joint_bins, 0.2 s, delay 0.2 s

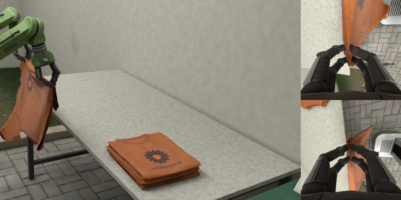R joints 20 -42 77 90 129 143 -72, 422 -297 277, 27 -1 -96, -96 3 -27, 0, tips 19 -11 146, 18 5 147, -18 8 147, -18 -8 147. L joints 16 -42 87 68 49 -127 28, 454 287 238, 21 -1 -98, -98 4 -21, 1, tips 18 0 146, 18 -17 146, -18 -10 148, -18 6 148. Torso joints 829. Base. Camera -44 -1788 775, 52 78 -34, 84 -53 8

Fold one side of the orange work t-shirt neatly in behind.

127 130 128 126 128 128 129 0 128 128 128 128 128 128 128 128 128 128 128 128 128 130 127 126 128 128 128 0 128 128 128 128 128 128 128 128 128 128 128 128 128 128 128 128
